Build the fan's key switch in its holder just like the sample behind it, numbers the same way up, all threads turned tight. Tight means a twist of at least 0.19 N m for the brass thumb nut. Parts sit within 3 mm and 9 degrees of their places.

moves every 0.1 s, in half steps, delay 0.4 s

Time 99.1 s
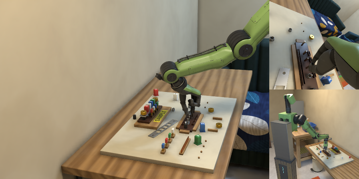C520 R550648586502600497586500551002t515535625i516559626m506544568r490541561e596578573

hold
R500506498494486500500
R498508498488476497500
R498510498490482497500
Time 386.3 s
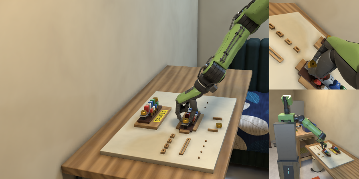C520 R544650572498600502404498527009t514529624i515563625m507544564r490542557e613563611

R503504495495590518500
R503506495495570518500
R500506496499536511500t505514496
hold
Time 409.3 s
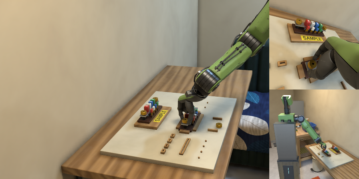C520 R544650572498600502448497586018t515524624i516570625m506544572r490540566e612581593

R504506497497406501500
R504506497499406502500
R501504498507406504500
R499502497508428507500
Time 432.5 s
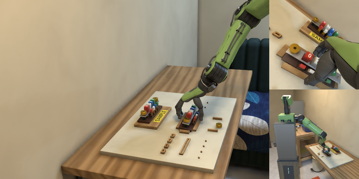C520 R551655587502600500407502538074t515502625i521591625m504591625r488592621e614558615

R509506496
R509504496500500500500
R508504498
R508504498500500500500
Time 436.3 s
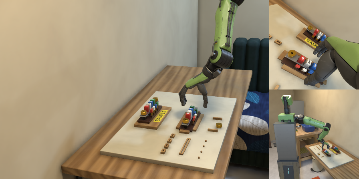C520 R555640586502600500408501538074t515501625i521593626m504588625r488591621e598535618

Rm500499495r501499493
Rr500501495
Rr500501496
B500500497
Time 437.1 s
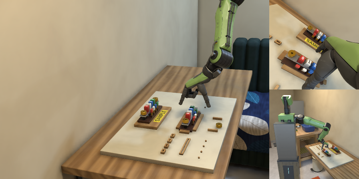C520 R555640586502600500408501538071t515488623i515605624m506543574r490540567e598535618

B500500448
B500500461
B500500480
hold
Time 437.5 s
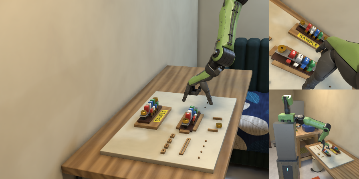C520 R561640596502600500411501546071t515488623i515605624m506543574r490540566e606535625

R497506495
hold
hold
hold
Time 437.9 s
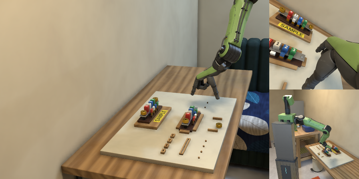C520 R570640610502600500417501556071t515488623i515605624m506543574r490540566e619535633

hold
hold
hold
R505498478506484495500t500512501i499493501
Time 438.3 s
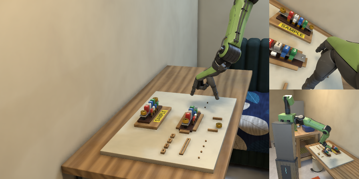C520 R570640609502600500417501556071t515488623i515605624m506543574r490540566e619536632

R509494459509468490500t500517501i499488501
R512508441504456487500t500515501i500488501
R516524430498446487500t500513500i500492499
R518532422493440489500t500514500i500491499
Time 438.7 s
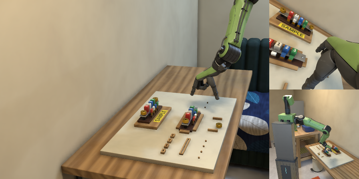C520 R570640609502600501416501555071t515488623i515605624m506543574r490540566e619536632

R518532422491438495500t500513500i500489500
R518534422491440501500t500510500i500488500
R517532426494444506500t500502500i500489500
R515528431494452511500t500501500i500495500
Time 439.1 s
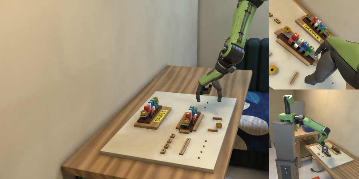C520 R573641596510599505403509522044t515507624i515590625m506543574r490540566e623540632

R514522443494460511500t500501500i500496500
R508514467498478508500t500499500i500499500
R500508487499492502500t501506499i501491499m500500499r500500499
Rt500502500i500499500m500501500r500499500
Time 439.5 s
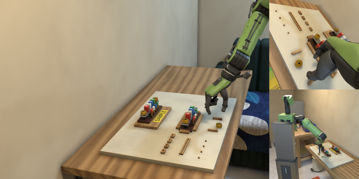C520 R578647580506600503402507480027t515518624i515576625m506543574r490540566e636553629

Rt501508499i501492499m500500499r500500499
Rt500499500i500503500m500500501r500500501
Rm500500501
R497504497500500500500
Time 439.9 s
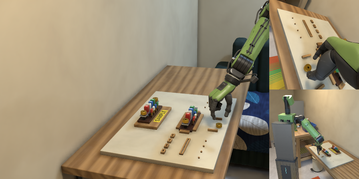C520 R579649574501600502406502466022t515520624i515571625m506543574r490540566e643559626

hold
R496504499
hold
hold
hold
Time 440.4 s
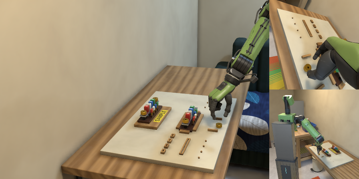C520 R579649574501600502406502466023t515521624i516573625m506543574r490540566e643559626

R496528501497508501500
R495552503496514501500
R496552499496512501500
R497538497
R496524499
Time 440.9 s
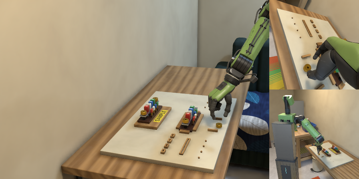C520 R579649574501600502406502466023t515520624i516573625m506543574r490540566e643559626

R496512499500500500500
hold
hold
hold
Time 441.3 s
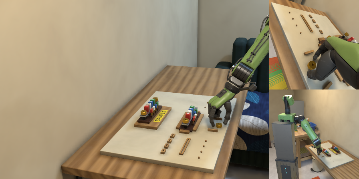C520 R579658575500600500404500473023t515520624i516573625m506543574r490540566e649568619

hold
R496502499
R496502501
hold
hold
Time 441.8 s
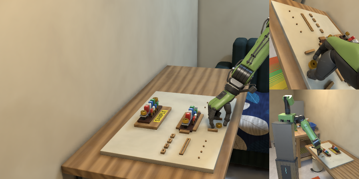C520 R579659575500600500404500473023t515520624i516573625m506543574r490540566e649569618

hold
Rt500504500i500496500
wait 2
Rt500503500i500496500
Ri499497500
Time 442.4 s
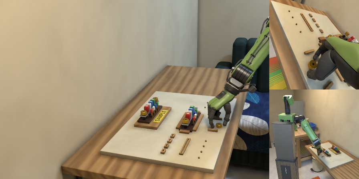C520 R578659575500600500404500473023t515520624i516573625m506543574r490540566e649569619

Rt499503500i499497500
Rt500503500i500496500
Rt500503500i500496500
Rt500503500i500496500
Rt500499500i500496500
Rt500502499i500497499r500500499
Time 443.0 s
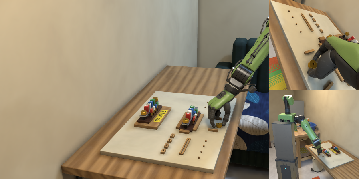C520 R578659575500600500404500473015t515526624i515568625m506543574r490540566e649569619

Rt501507499i501493498m500500497r500500497
Rt501512497i501491497
Rm500500497r500500497
Rt501511497i502490497m500500497r500500497
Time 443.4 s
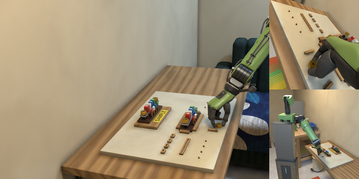C520 R578659575500600500404500473012t515527624i515564626m506543574r490540566e649569619

Rm500500497r500500497
R498498499500498500500m500500497r500500497
R498490499500496500500i501490497m500500497r500500497
R499482497502494501500
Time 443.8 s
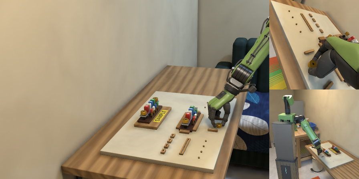C520 R578659575500600500404500473009t515529624i515563625m506544571r490540563e649569619

R499474497503494499500m500500497r500501497
R499476497503494499500
Rm500500497
Rm500501498r500501499
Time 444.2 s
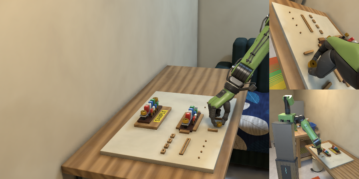C520 R579657575500600500404500472009t515529624i516563625m506544567r490540559e648567620

hold
hold
B500500496
B500500487
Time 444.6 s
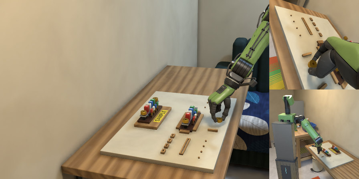C520 R579653575500600501405501468009t515529624i516563625m506544564r490542556e645563623

B500500479
B500500482
hold
hold
hold
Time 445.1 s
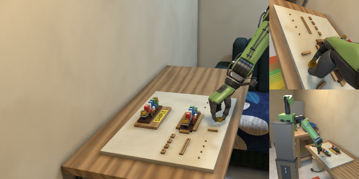C520 R580653577500600501404501471010t515529624i516563625m506545563r490542556e647563624

hold
hold
hold
R482492522501504498500
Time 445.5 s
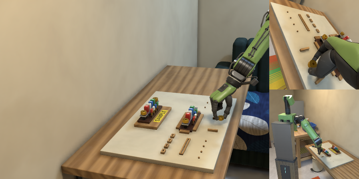C520 R581653579500600501404501473010t515529624i516563625m506545563r490542556e650563625

R463478546503508497500
R451472559505510495500
R448470563505510495500
R448468565510510494500
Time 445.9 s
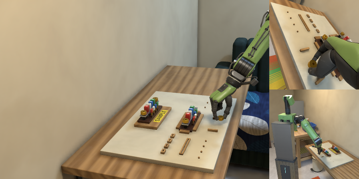C520 R581653580500600501404501473010t515529624i516563625m506545563r490542556e650563625

R446468564512510495500
R444474562511512497500
R444486555509512498500
R462512540495512505500
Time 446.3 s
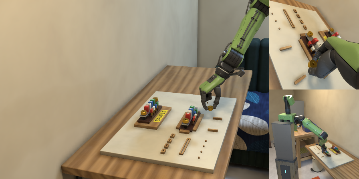C520 R571645593504600505402505480010t515529624i516563625m506545563r490542556e635549632

R484534521481512509500
R500544508480510511500
R501540498489508510500
R497526495
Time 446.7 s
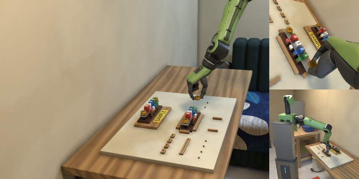C520 R560640606507599511401508488010t515529624i516563625m506545563r490542556e615532633

R493514496499502502500t503510497m500501499r500501500
hold
hold
hold
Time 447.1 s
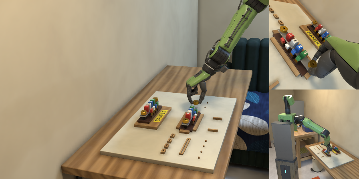C520 R560647608500600499400500495010t515529624i516563625m506545563r490542556e627544633

hold
R497506495t500510498
hold
hold
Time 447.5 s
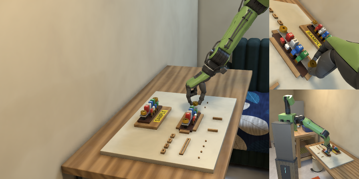C520 R560647608500600499400500496010t516529624i516563625m506546563r490543556e628546632

hold
R496510501
R494512500499500502500
R492512500
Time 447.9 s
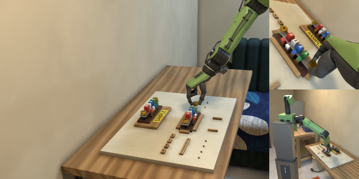C520 R560647608500600499400500496010t515529624i516563625m506546562r490543556e629546632

R492510500499502502500
R494510500
R494510500
R494508500499500502500
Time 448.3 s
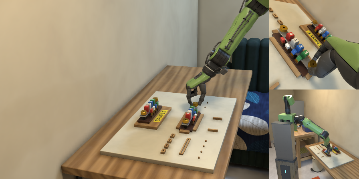C520 R560648608499600498400499496010t515529624i516563625m506546562r490543556e629548632

R494508500
R494510500
R494510500
R494510500502502501500
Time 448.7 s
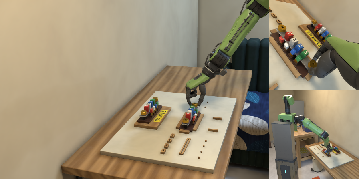C520 R559649608498600498400498497010t515529624i516563625m506546562r490543556e631550631

R494510500
R496508499500500500500
hold
R498508499
